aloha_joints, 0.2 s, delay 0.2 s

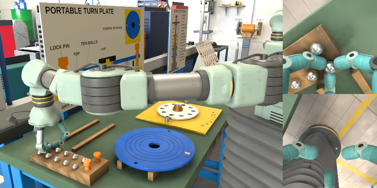R joints 119 68 -97 129 -111 122 -14, 342 -313 169, 0 0 -100, -83 -56 0, 40, tips 0 -28 133, 24 14 133, -24 13 133. L joints 88 75 -91 62 -122 105 -19, 434 649 19, 0 0 -100, 89 45 0, 14, tips 0 15 132, 12 -7 132, -13 -8 132. Torso joints 291. Base. Camera -299 743 424, 82 -48 -31, -50 -87 1
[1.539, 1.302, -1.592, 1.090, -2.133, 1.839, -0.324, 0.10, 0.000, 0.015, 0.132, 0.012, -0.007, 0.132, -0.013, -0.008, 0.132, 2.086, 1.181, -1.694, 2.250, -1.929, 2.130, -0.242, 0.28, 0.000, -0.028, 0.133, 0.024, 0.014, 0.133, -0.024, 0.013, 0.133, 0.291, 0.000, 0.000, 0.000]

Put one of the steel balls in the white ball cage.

[1.644, 1.324, -1.589, 1.277, -2.222, 1.989, -0.242, 0.00, 0.000, 0.013, 0.130, 0.008, -0.005, 0.129, -0.009, -0.005, 0.129, 2.085, 1.181, -1.695, 2.250, -1.929, 2.130, -0.242, 0.28, 0.000, -0.029, 0.132, 0.024, 0.014, 0.133, -0.025, 0.014, 0.133, 0.291, 0.000, 0.000, 0.000]
